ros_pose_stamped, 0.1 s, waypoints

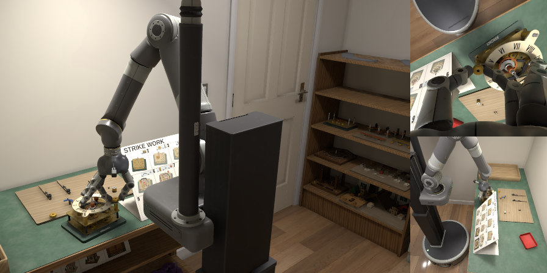R 438 116 120, 1 0 -100, 48 88 0, 21, tips 0 -24 175, 30 114 166, 0 20 178, -30 115 165. Base. Camera -746 699 842, 71 -61 -35, -65 -76 3
pose: {position: {x: 0.4383, y: 0.1165, z: 0.1199}, orientation: {x: 0.247, y: 0.969, z: 0.001, w: 0.003}}
gripper: {position: 0.0209}
thumb: {thumb_x: 0.0000, thumb_y: -0.0238, thumb_z: 0.1755}
index: {index_x: 0.0303, index_y: 0.1137, index_z: 0.1662}
middle: {middle_x: 0.0000, middle_y: 0.0204, middle_z: 0.1777}
ring: {ring_x: -0.0303, ring_y: 0.1149, ring_z: 0.1654}
base: {forward: 0.0000, left: 0.0000, turn_left: 0.000}

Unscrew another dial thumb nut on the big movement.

pose: {position: {x: 0.4359, y: 0.1163, z: 0.1190}, orientation: {x: -0.163, y: 0.987, z: 0.001, w: 0.002}}
gripper: {position: 0.0062}
thumb: {thumb_x: 0.0000, thumb_y: -0.0181, thumb_z: 0.1737}
index: {index_x: 0.0303, index_y: 0.1168, index_z: 0.1637}
middle: {middle_x: 0.0000, middle_y: 0.0097, middle_z: 0.1740}
ring: {ring_x: -0.0303, ring_y: 0.1175, ring_z: 0.1632}
base: {forward: 0.0000, left: 0.0000, turn_left: 0.001}
